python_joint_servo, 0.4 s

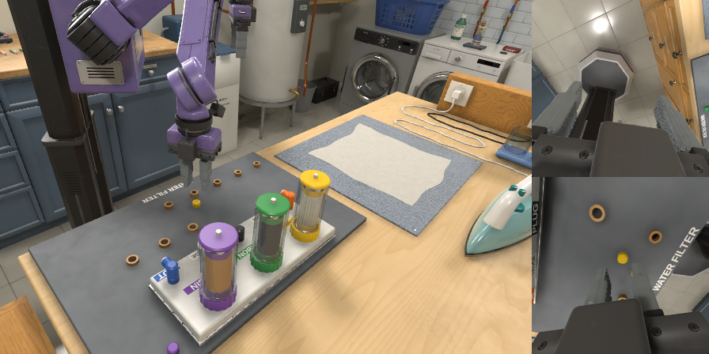R joints 131 -6 -63 128 81 -61 29, 266 -512 82, 0 0 -100, -90 44 -1, 29. L joints 126 5 77 87 95 101 -136, 417 -74 247, 0 0 -100, 0 -100 0, 94. Torso joints 752. Base. Camera 244 -1114 509, 23 79 -56, 97 -22 8
right.servo_j([2.282, -0.108, -1.107, 2.233, 1.412, -1.058, 0.509])
right.gripper.move(0.029)
left.servo_j([2.200, 0.089, 1.336, 1.515, 1.664, 1.766, -2.373])
left.gripper.move(0.094)
torso.move(0.752)
base.move(0.000, 0.000, 0.000)

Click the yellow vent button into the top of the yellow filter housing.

right.servo_j([2.252, -0.060, -1.048, 2.235, 1.457, -0.981, 0.298])
